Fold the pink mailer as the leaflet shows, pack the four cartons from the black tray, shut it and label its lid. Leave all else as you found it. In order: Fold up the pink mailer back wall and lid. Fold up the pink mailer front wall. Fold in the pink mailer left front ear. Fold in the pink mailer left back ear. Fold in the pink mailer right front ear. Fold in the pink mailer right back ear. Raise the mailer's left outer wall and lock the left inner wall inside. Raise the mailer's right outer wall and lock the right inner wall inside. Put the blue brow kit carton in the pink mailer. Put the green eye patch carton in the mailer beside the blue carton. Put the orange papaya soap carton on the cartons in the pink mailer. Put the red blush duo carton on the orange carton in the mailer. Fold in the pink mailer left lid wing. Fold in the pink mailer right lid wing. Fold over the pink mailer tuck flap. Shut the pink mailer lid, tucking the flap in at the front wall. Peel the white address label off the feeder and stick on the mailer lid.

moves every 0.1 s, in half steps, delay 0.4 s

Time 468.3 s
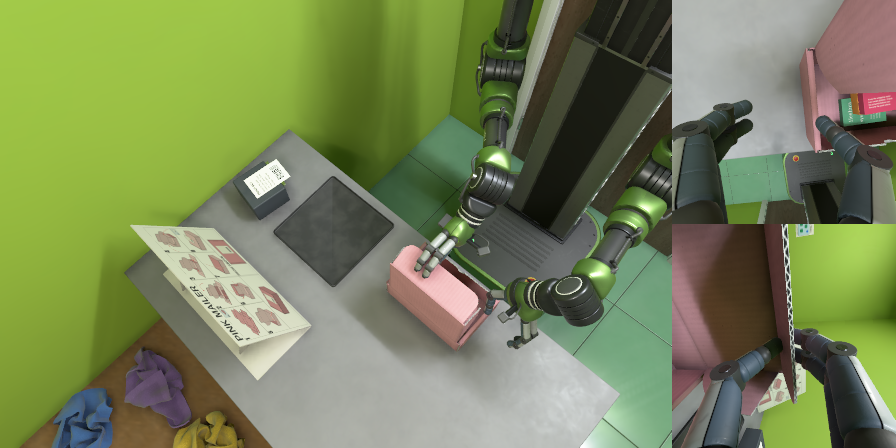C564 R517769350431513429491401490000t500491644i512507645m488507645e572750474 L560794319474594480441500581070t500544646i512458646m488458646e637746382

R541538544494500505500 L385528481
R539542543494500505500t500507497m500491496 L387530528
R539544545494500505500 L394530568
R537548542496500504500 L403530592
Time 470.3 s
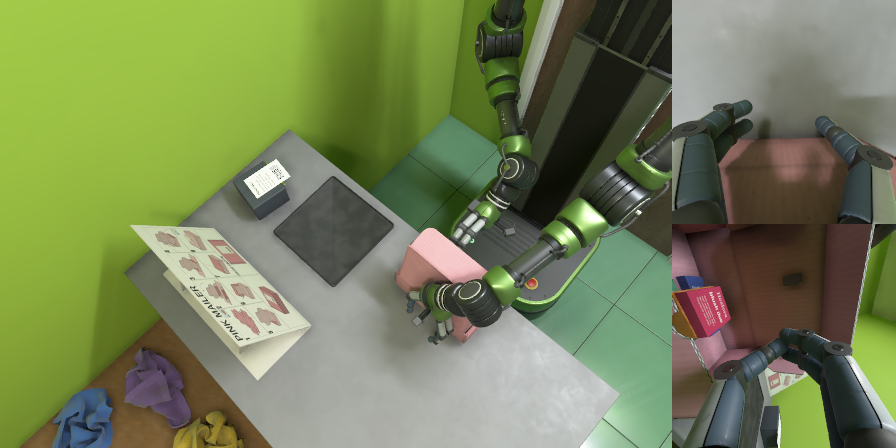C564 R537789370430501429500400500000t500496643i512504644m488503644e572749493 L516809330474595483436497577069t500544646i512458646m488457646e610734373

Rt500502499i500499500m500498500
Rt500507497i500495498m500495498
Rt500509495i500493497m500493497
Rt500503498i500498499m500498499
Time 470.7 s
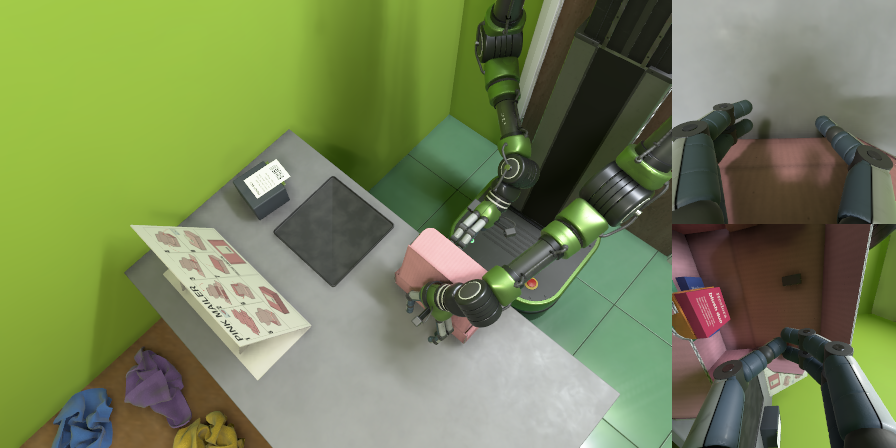C564 R537788370430500429500400500000t500494644i512505645m488505646e572749493 L516809330474595483436496577069t500544646i512458646m488457646e610734373

Rt500499500i500501500m500500501
Rt500499501i500501501
R504498502
R506496503m500500499
Rt500501500i500499500m500499499
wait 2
R507490505
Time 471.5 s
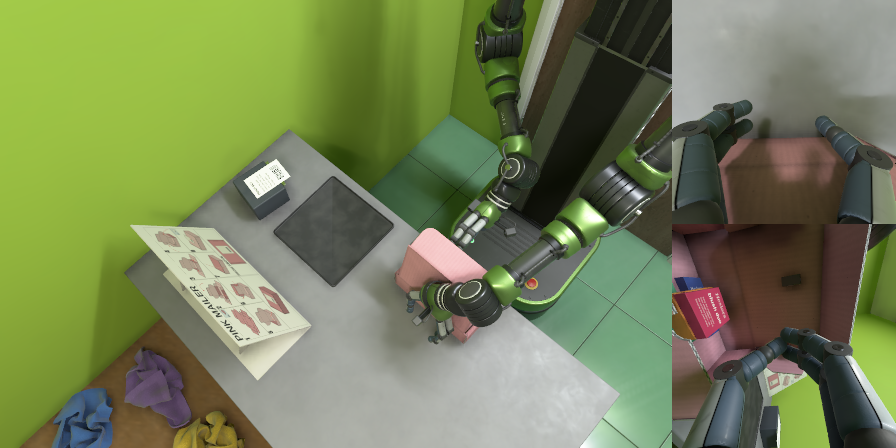C564 R537788370430500429500400500000t500494644i512505646m488504646e572749493 L516809330474595483436496577069t500544646i512458646m488457646e610734373

R510480507t500500499i500501500m500501500
R512472510t500495500i500505500m500505500
R511470512t500494501i500505501m500506501
R511470512t500489501i500510501m500511501
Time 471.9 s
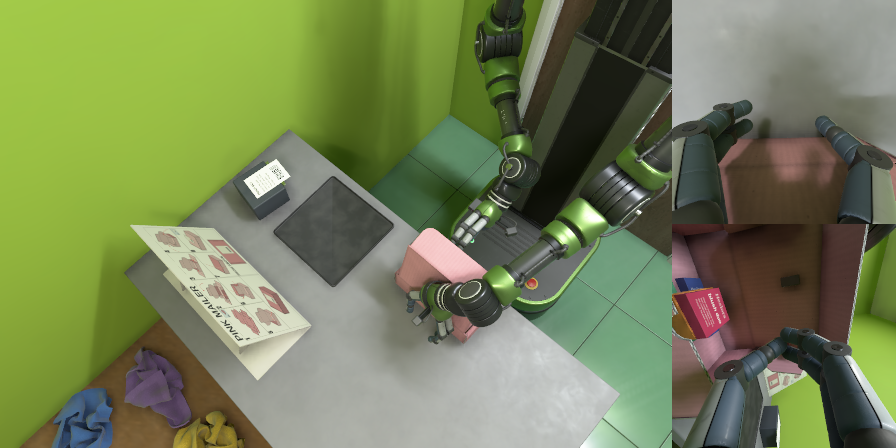C564 R538788370430500429500400500000t500495645i512505646m488504646e571749494 L516809330474595483436496577069t500544646i512458646m488457646e610734373

R511470512t500495501i500505501m500506501
R512468510501498499500t500492500i500509500m500509500
R511466509504496499500t500496500i500504500m500504500
R510462505509492495500t500493500i500507500m500507500
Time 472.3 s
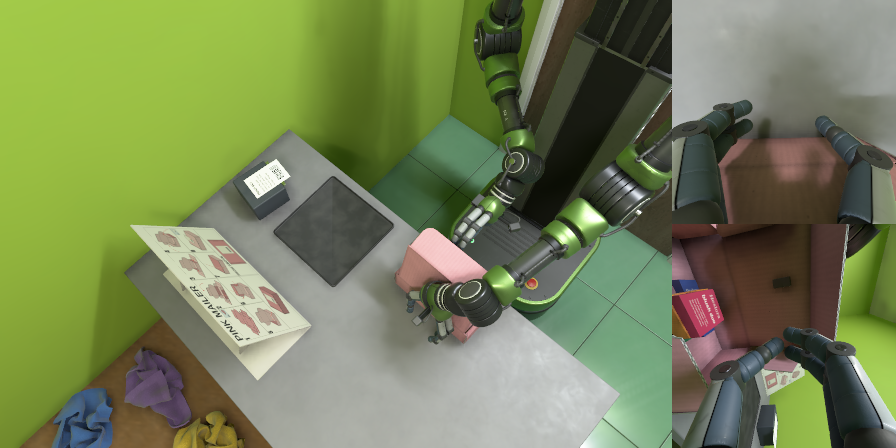C564 R539783372430500429500400500004t500489645i512510646m488510646e571748496 L516809330474595483436496577069t500544646i512458646m488457646e610734373

R508458503514488492500t500496500i500504500m500504500
R504452499520484487500t500495500i500506500m500506500
R504450496526480484500
R503450492529476481500t500496500i500504500m500504500
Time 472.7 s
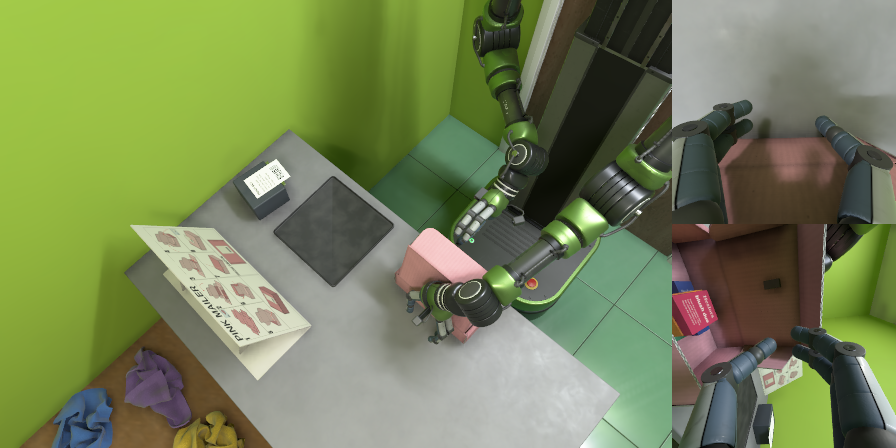C564 R541778373431502427499400498018t500482645i512517647m488517647e570748499 L516809330474595483436496577069t500544646i512458646m488457646e610734373

R503450489532472481500t500496500i500504500m500504500
R502450487532472481500
R501450486532472481500t500496500i500504500m500504500
R501452486533472480500
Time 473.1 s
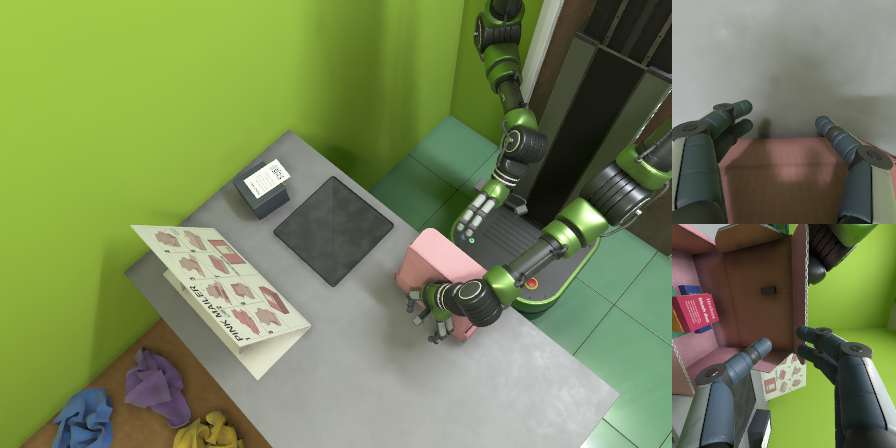C564 R541770372442520421490402482030t500476645i512523647m488523647e572748500 L516809330474595483436497577069t500544646i512458646m488457646e610734373

R498452483532472479500t500497500i500504500m500503500
R488450473532472479500t500498500
R473450459529474481500
R449456441522482488500m500501500
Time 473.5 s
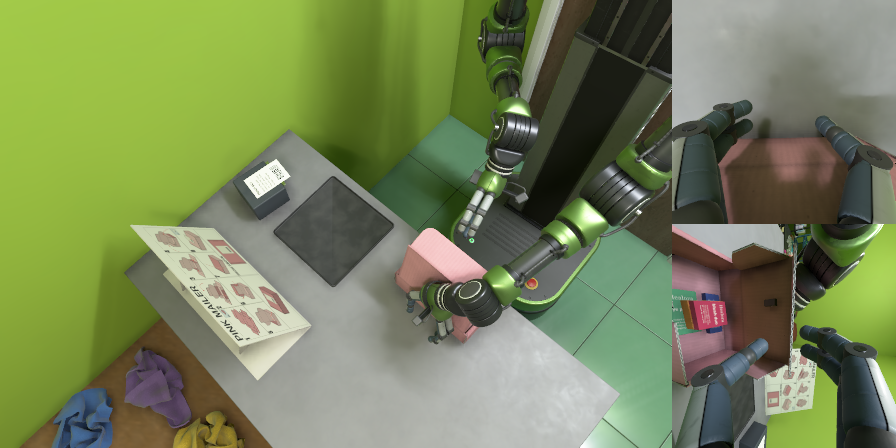C564 R542764370455538419485408465037t500472645i512526647m488527647e574749492 L516809330474595483436497577069t500544646i512458646m488457646e610734373

R433468431513490493500
R444480445
R466488469
hold
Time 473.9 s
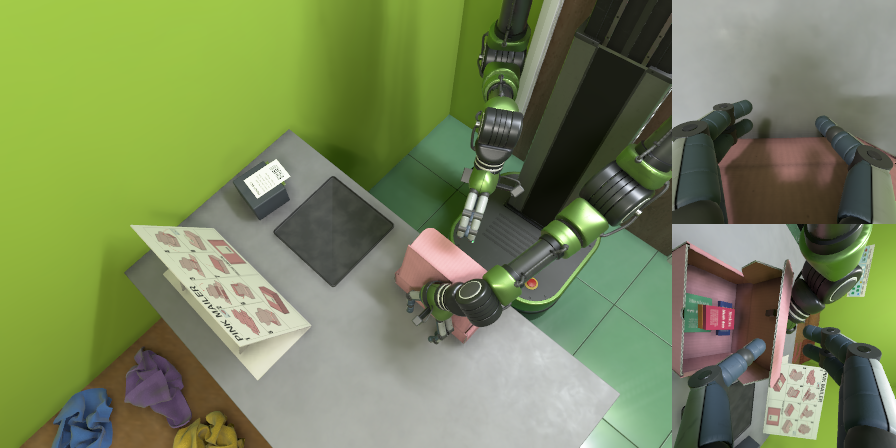C564 R538757364472555421482416448041t500470645i512529647m488528647e571750474 L516809330474595483436497577069t500544646i512458646m488457646e610734373

R499496499500500500500
R501498501
hold
R500508497503500500500
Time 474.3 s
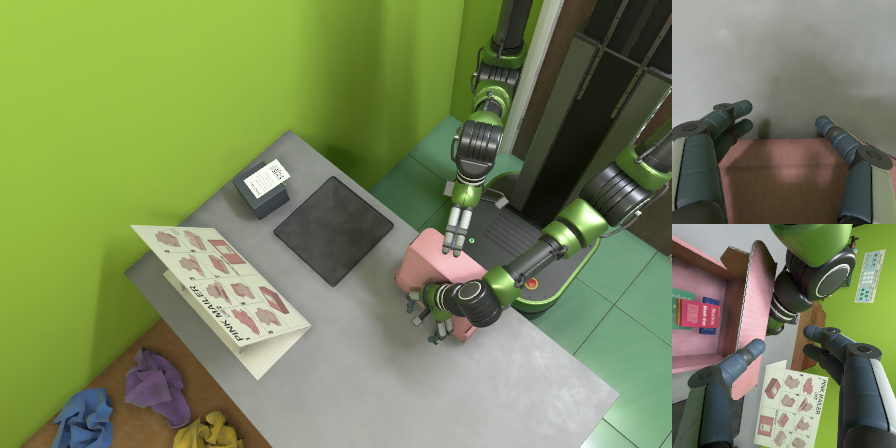C564 R531755357474557422482418446042t500470645i512529647m488529647e567749463 L516809330474595483436496577069t500544646i512458646m488457646e610734374

R498522489509500498500
R502532490510500496500
R510534499
R519534515506500497500
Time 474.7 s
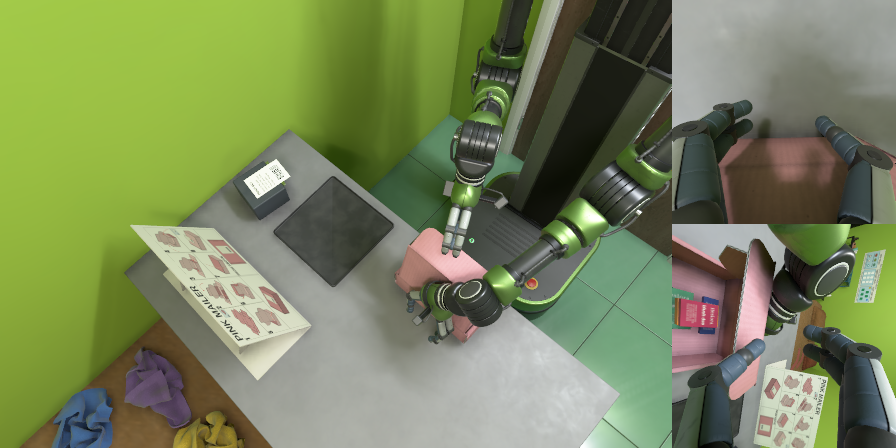C564 R531755357474558422482418445042t500470645i512529647m488529647e567749463 L516809330474595483436496577069t500544646i512458646m488457646e610734374

R526532525
R529530528t500499500 L504498504
R529530528503500500500 L505498506
R527532527504500499500 L508498509500502500500
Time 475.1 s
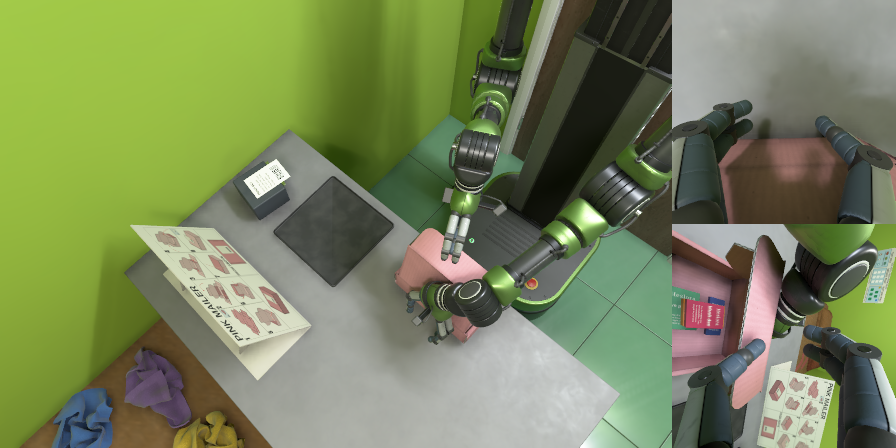C564 R532760356475562425480421442041t500471645i512529647m488529647e567748462 L516809330474595483436496577069t500544646i512458646m488457646e610734374

R525534524506500497500t500498501 L510498510
R523538522506500497500t500497501 L510498510
R523540519506500497500 L510500510500502500500
R519544518506500497500 L510500510
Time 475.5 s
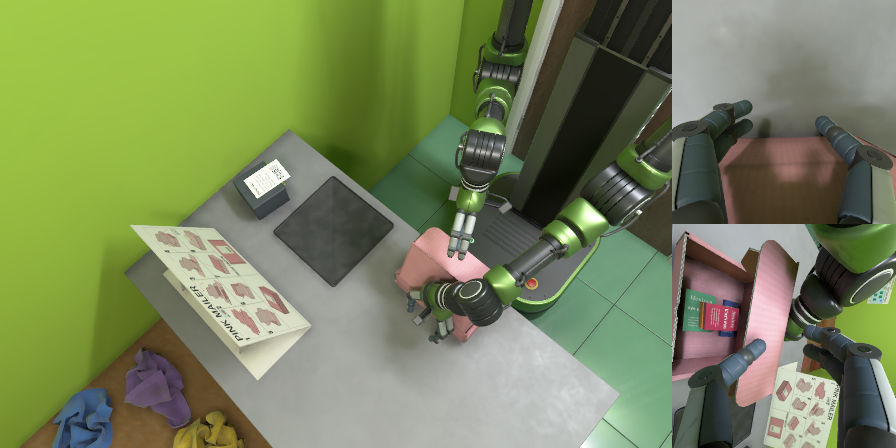C564 R536765360475563426480422440040t500471645i512529647m488529647e569749468 L516809331474595483437496577069t500544646i512458646m488457646e611735374

R515546513504500499500 L510498510
R512548510504500499500t500500499 L511498512499502501500
R511552509504500499500i500499500 L511498512
R510544507504500499500t500501500 L510498510
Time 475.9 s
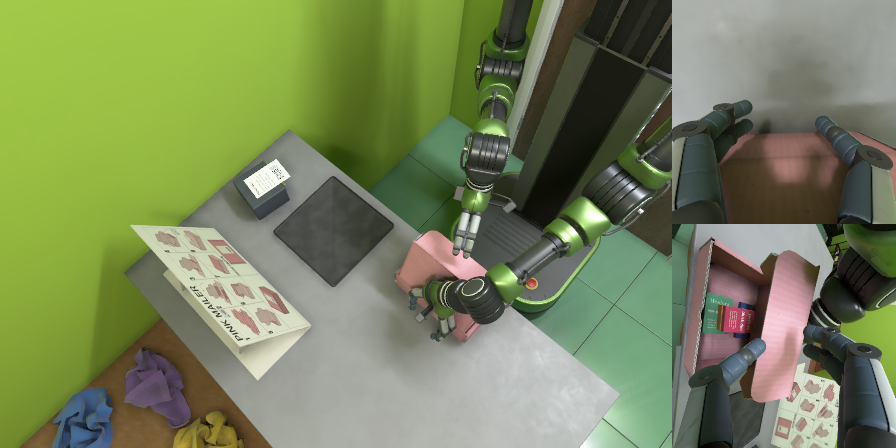C564 R540772364476566429479425438043t500469646i512529647m488529647e571750472 L518809332474595484437496578069t500544646i512458646m488457646e613736375

L505498506500502500500
Rm500498500
Rm500497500
Rm500496500
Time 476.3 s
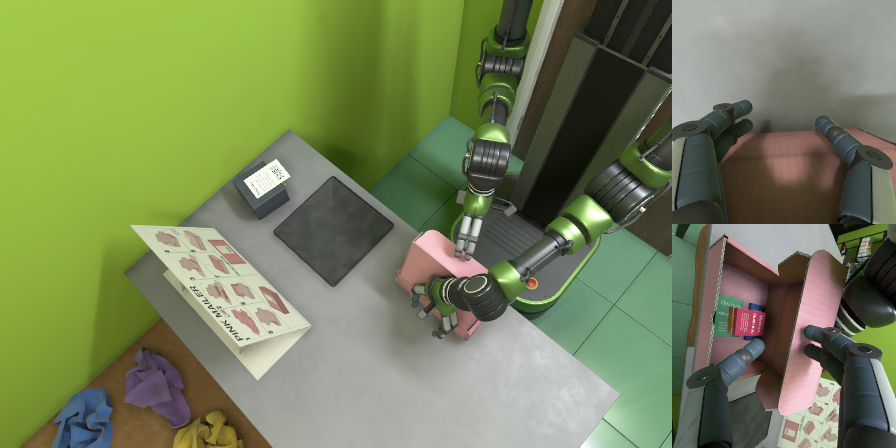C564 R541779365476567430478426436043t500469645i512529647m488531647e572750474 L519809334474595483438497579069t500544646i512458646m488457646e614737377

hold
Rm500495500
R501498501t500498500i500502500m500497500
R501482501 L499498499
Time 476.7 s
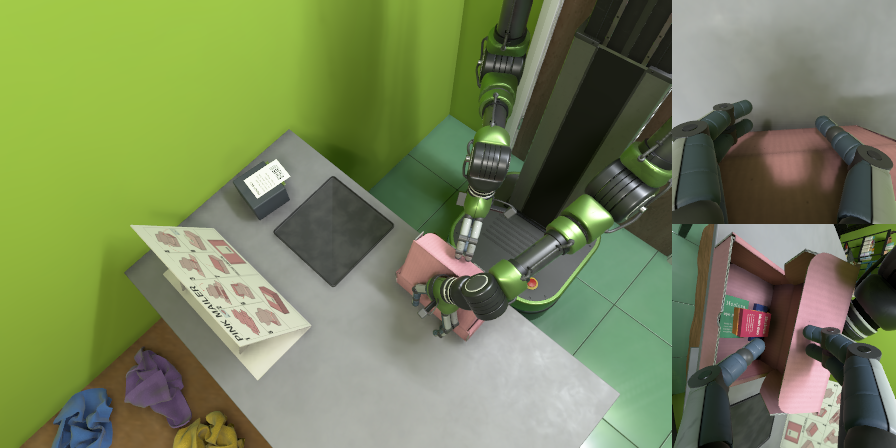C564 R541781365476568430478426436043t500470646i512529647m488531647e572750475 L519809334474595484439497579069t500544646i512458646m488457646e614737377

R503462503t500497500i500504500m500499499 L496498496
R501446504 L492498491
R498442507500498503500t500497500i500503500m500501499 L492498491
R488452517492492512500i500502500 L495498494
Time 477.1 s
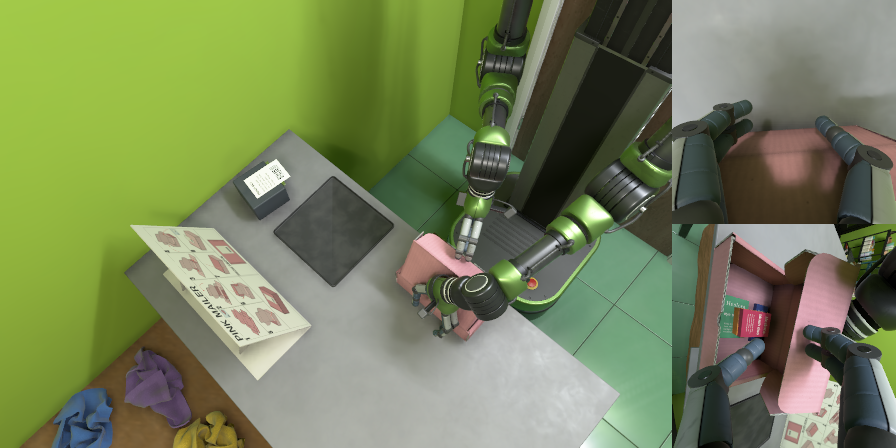C564 R541781365476568430478426436045t500469646i512530647m488531647e572750474 L519809334474595484439497579069t500544646i512458646m488457646e614737377

R475468529485486522500t500497500i500503500m500503500
R463488540480480529500m500503500 L500498500
R457500545478478532500t500497500i500503500m500504501
R454506545477476534500
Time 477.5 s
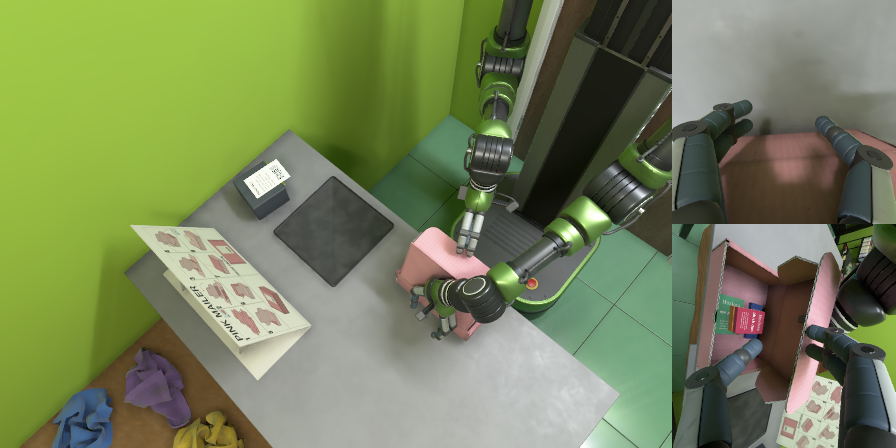C564 R541772366476567430480426436049t500466646i512533647m488532646e571750474 L518809333474595484439497579069t500544646i512458646m488457646e613736375

R454510545476476536500t500497500i500502500m500503500
R456510544476476536500i500502500
R456512544476476536500t500498500i500502500m500503500
R455512539476478536500i500502500
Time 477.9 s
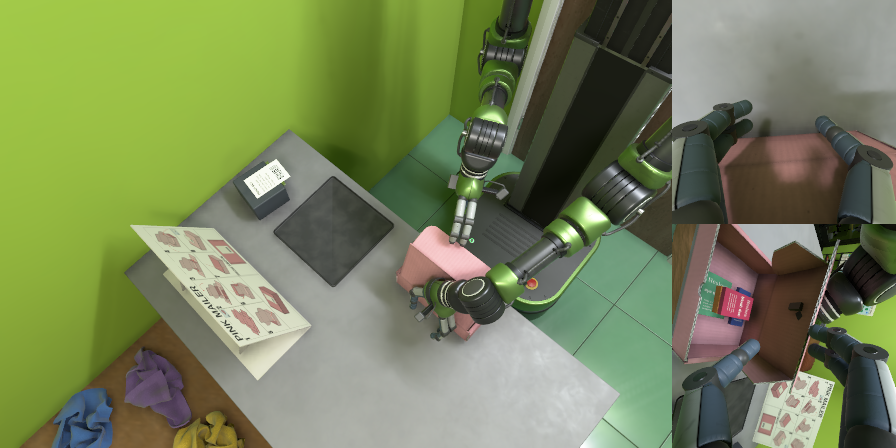C564 R534771372475554420500417444055t500463646i512536647m488535647e575750486 L517809332474595484439496579069t500544646i512458646m488457646e612736375

R452512533479480533500
R455508517482484528500
R462504500488488519500
R467502485
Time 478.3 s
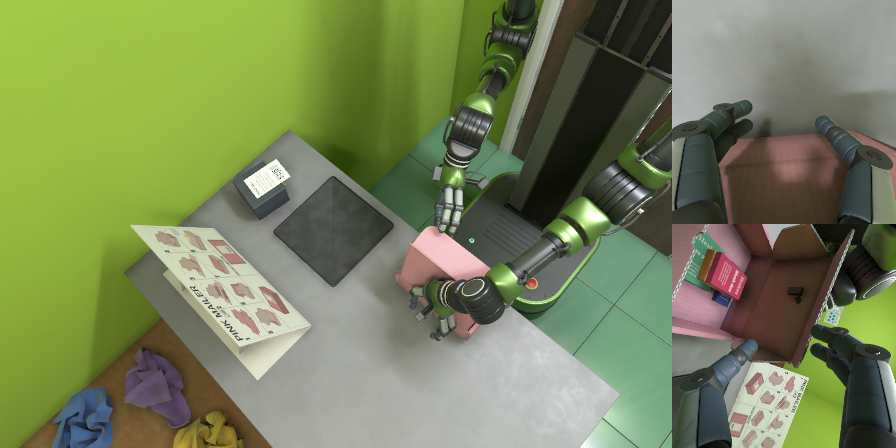C564 R527773378478538410524413457060t500461646i512538647m488538647e582747497 L517809332474595484439496579069t500544646i512458646m488457646e612735375

R473500476497498506500
R477500469
R477498467
R479498465
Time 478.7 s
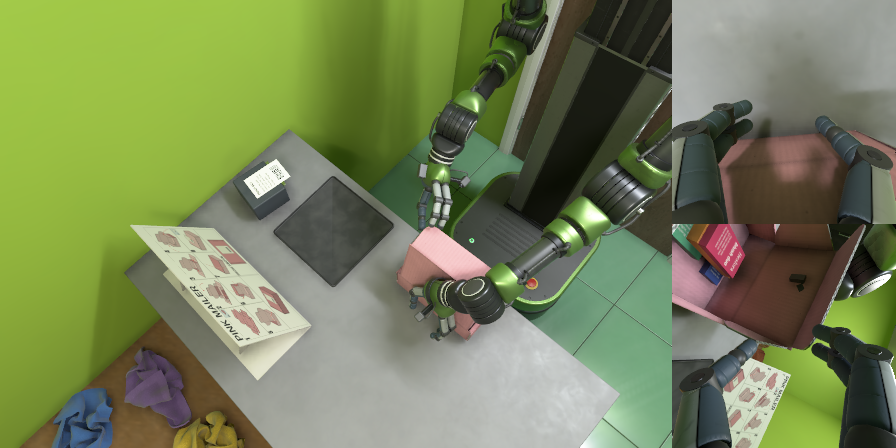C564 R520774380481528406538414467061t500461646i512540647m488538647e586747498 L517809332474595484439496579069t500544646i512458646m488457646e612735375

R480500467
R485500475m500498500
hold
Ri500503501
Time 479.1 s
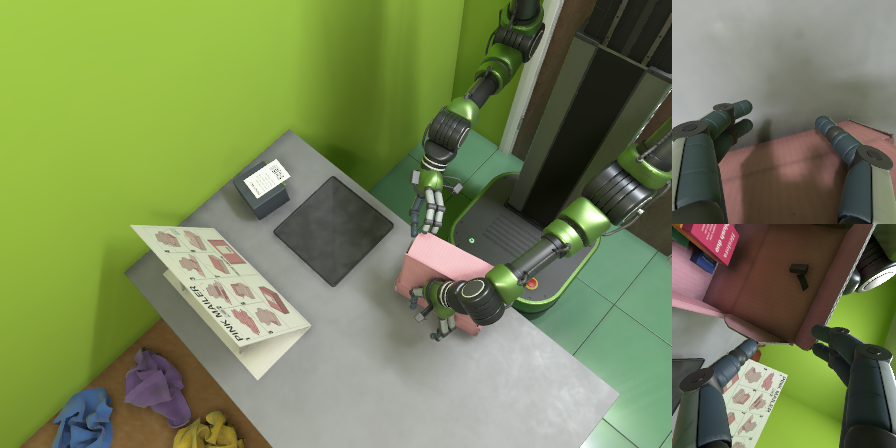C564 R516774375481527406539414467061t500461646i512537646m488540647e583748493 L517809332474595485439496579069t500544646i512458646m488457646e612735374

hold
Ri500504501m500496500
Rm500495499
R507500505i500505500 L500500500
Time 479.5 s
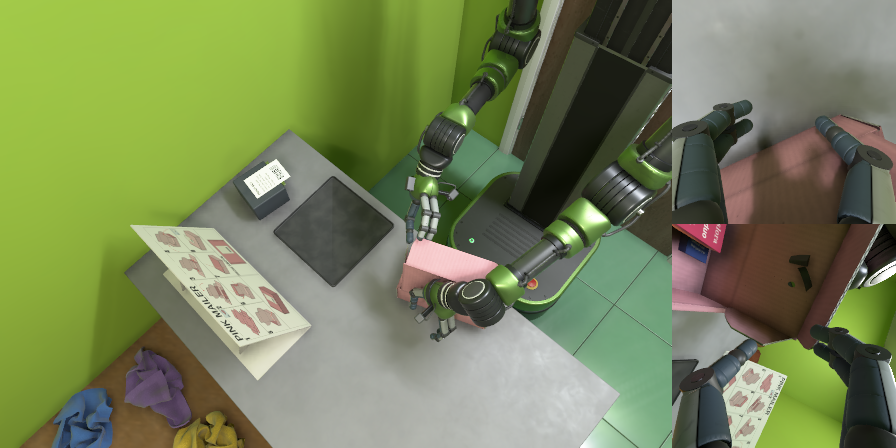C564 R514773372481527406539414468061t500461646i512537646m488541647e581749490 L517809332474595486439495579069t500544646i512458646m488457646e612735374

R512500519 L496500493
R519498532m500495499 L492500486
R522496542m500496500 L492498480
R520486542i500499500m500499500 L495498477497494500500
R513470534i500498500m500502501 L505498476499484501500
R503452524 L515498478500476500500
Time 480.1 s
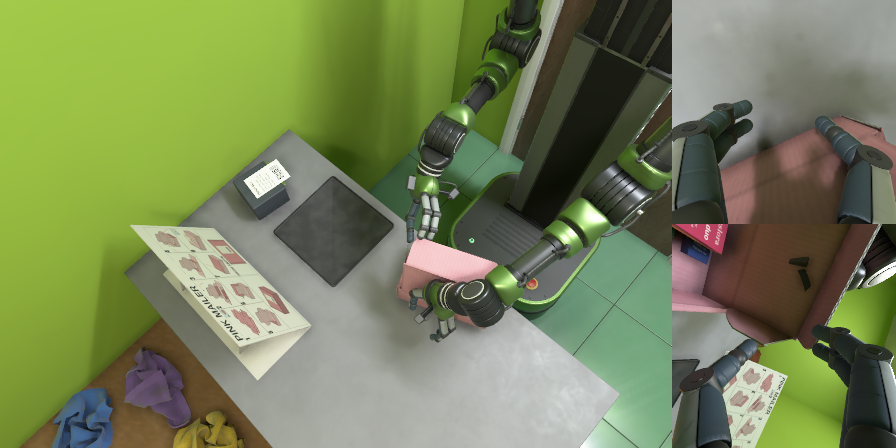C564 R515774374481528406539414467061t500461646i512540647m488537646e582749492 L517809331474595485439496579069t500544646i512458646m488457646e611734373

R497440514500498500500 L522498480500470500500
R490444501500494500500i500499500 L523498478500468500500
R485462487500490500500m500501500 L525498477499466501500
R481480474499486501500 L525500477499466501500
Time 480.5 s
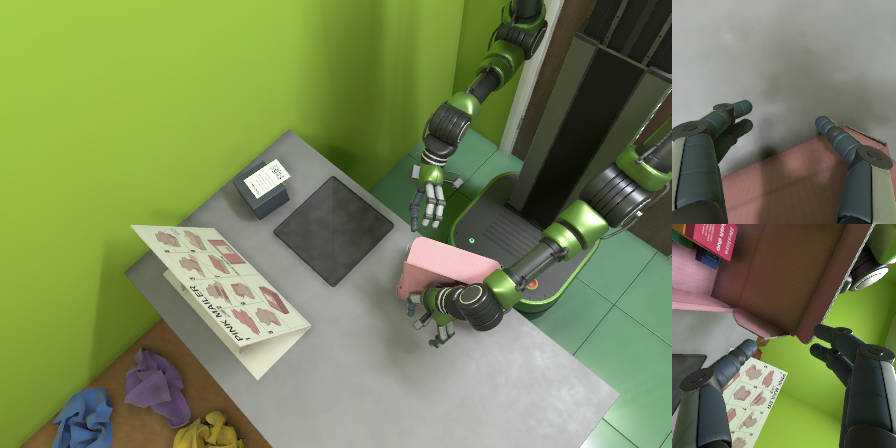C564 R517770380481528406539414467061t500461646i512540647m488537647e586747496 L517809327475595482434496575069t500544646i512458646m488457646e611734372

R479494468499484501500 L523498478499468501500
R479500465500482500500 L519498482500474500500
R480504464500482500500
R480504464500482500500 L507498496500492500500
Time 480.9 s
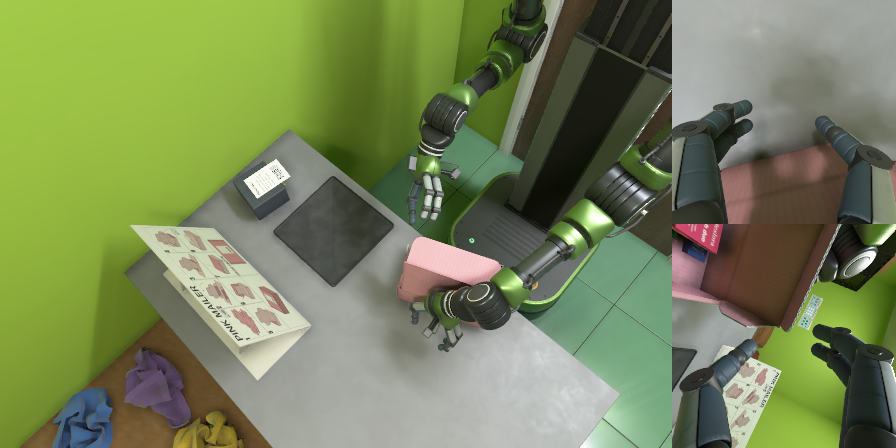C564 R515763379485528405540414469061t500461646i512539647m488538647e584748492 L520809323478595478421496562069t500544646i512458646m488457646e614736375

R480504464500484500500
R480504464500484500500
R480504464500484500500
R480504464500482500500
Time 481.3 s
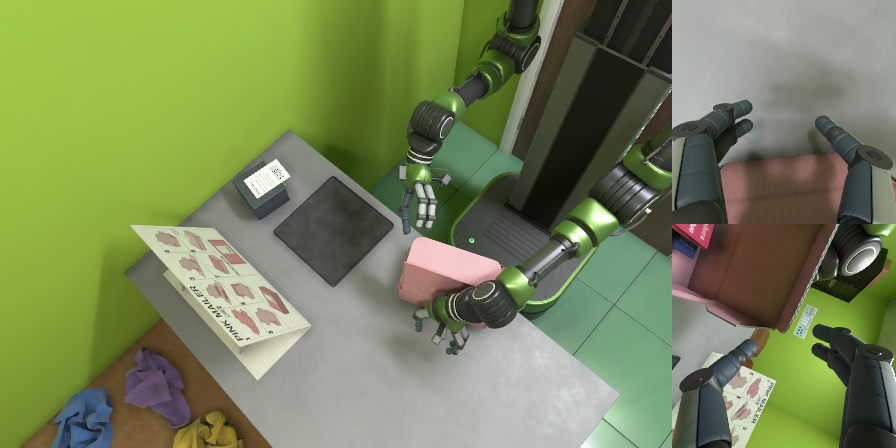C564 R512764373495528404543414473061t500461646i512539647m488538647e579750485 L523809321481595476415496552069t500544646i512458646m488457646e616738376

R480504464500482500500
R480504464500482500500
R480504464500484500500
R484504471500486500500
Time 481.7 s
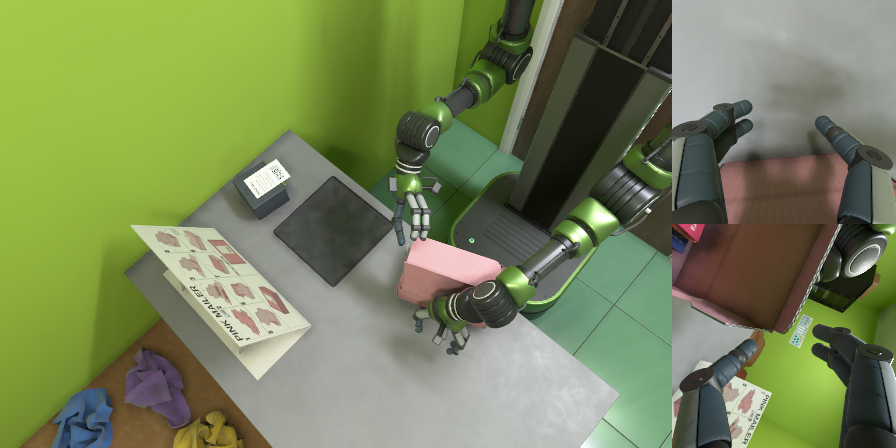C564 R508765366504528404545414477061t500461646i512539647m488538647e572750478 L523809321481595476415496552069t500544646i512458646m488457646e617738376

R491502481
hold
R501498499
hold
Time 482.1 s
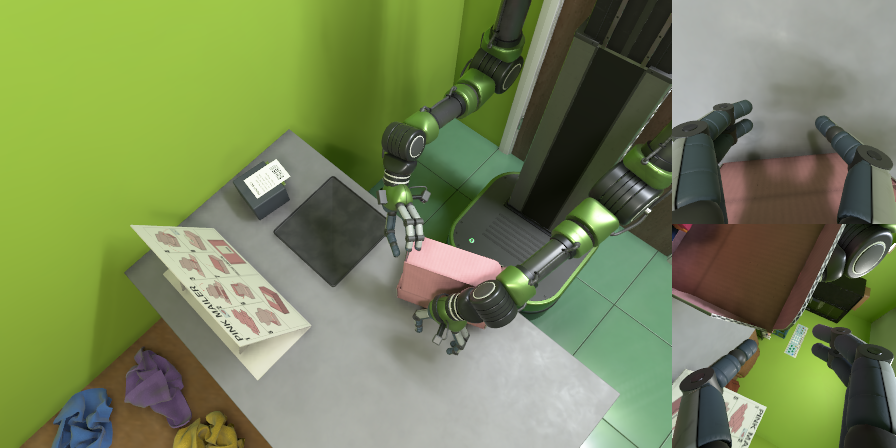C564 R505765360513527405547414482061t500461646i512539647m488538647e566750471 L523809321481595476415496552069t500544646i512458646m488457646e617738376

hold
hold
R506508500506504497500t500498500i500501500m500501500
R510520499513506493500m500502500
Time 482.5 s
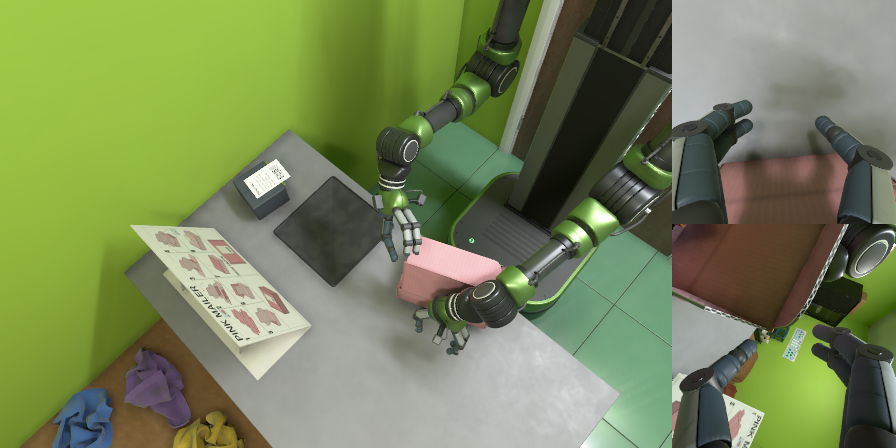C564 R505766359515527405547414482061t500461646i512539647m488538647e565749470 L523809321481595476415496552069t500544646i512458646m488457646e617738376

R513528496519508491500
R514530498519508491500m500501500
R517526503514506492500
R521524514
R522520521
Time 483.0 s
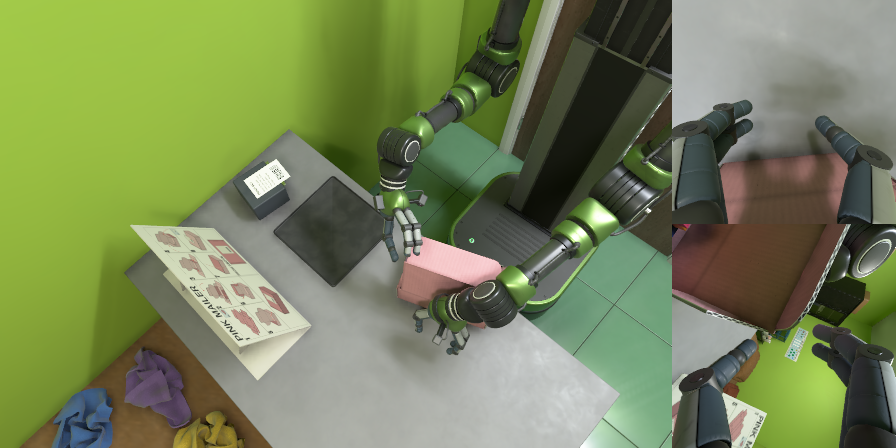C564 R505768359513531406545414478063t500459646i512539647m488539647e565749470 L523809321481595476415496552069t500544646i512458646m488457646e617738376

R525516524
R527512521
R532512520
R532512520
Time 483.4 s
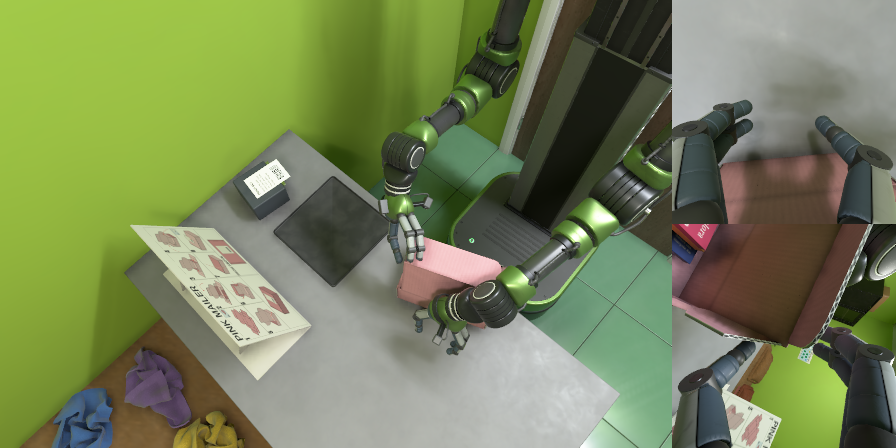C564 R508773360512538408541414470064t500459646i512540647m488540647e566749470 L523809321481595476415496552069t500544646i512458646m488457646e617738376

R529512522
R525514524
R520516528
R517518528
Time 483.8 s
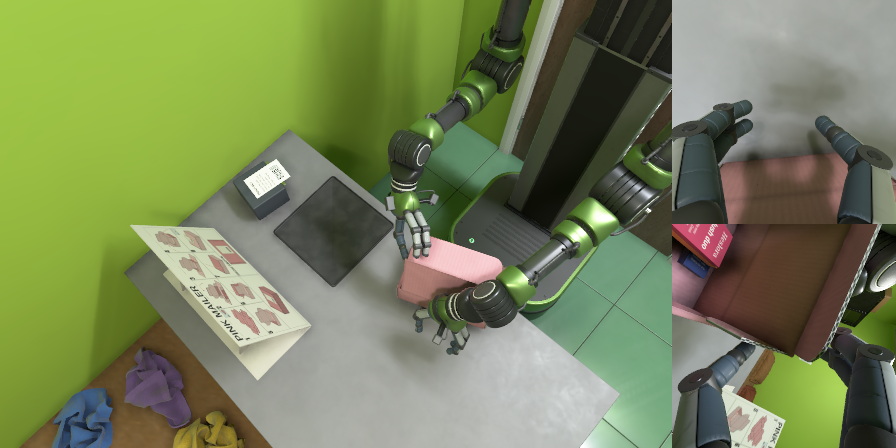C564 R512775363512538408541414470064t500459646i512540647m488540647e569750474 L523809321481595476415496552069t500544646i512458646m488457646e617738376

R516518529i500498500
R516520529
R514518527i500497500
R512514522t500500499
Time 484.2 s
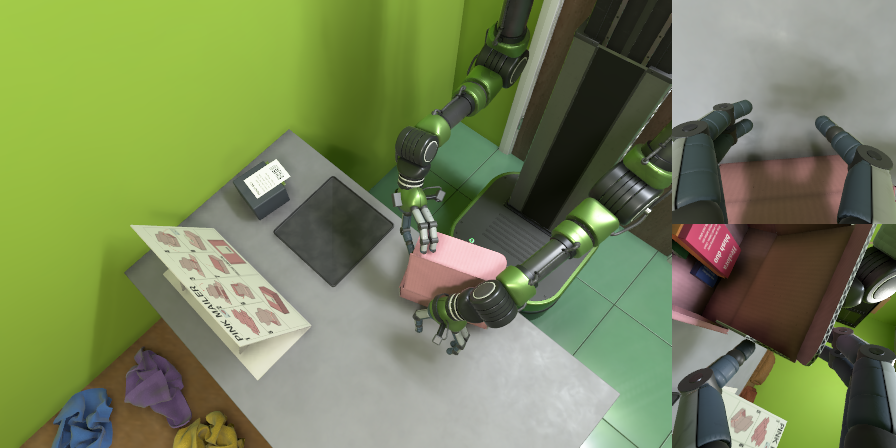C564 R516777368512538408541414470065t500459646i512542647m488540647e573750478 L523809321481595476415496552069t500544646i512458646m488457646e617738376

hold
R503504506i500496500
hold
Rt500500501
